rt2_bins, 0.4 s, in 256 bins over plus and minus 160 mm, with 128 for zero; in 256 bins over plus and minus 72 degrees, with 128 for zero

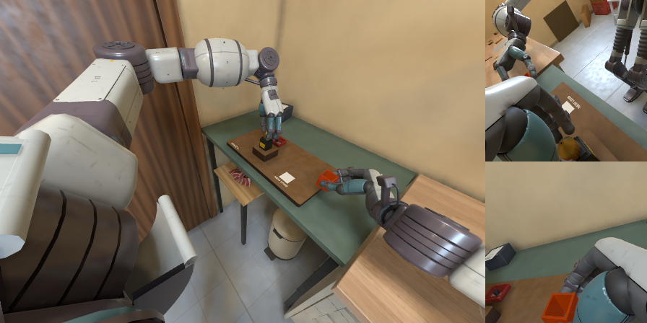R 615 176 94, 1 82 -57, 100 -1 0, 34, tips 21 29 153, 29 83 154, 5 82 155. L 617 471 120, -1 1 -100, 27 96 1, 36, tips 21 -30 153, 34 -87 155, 9 -86 155. Base. Camera 192 68 470, 45 60 -66, 80 -60 0

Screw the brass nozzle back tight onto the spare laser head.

0 128 128 128 128 128 128 214 128 128 128 128 128 128 128 128 128 128 128 128 128 128 204 180 128 128 128 128 129 128 128 128 128 128 128 128
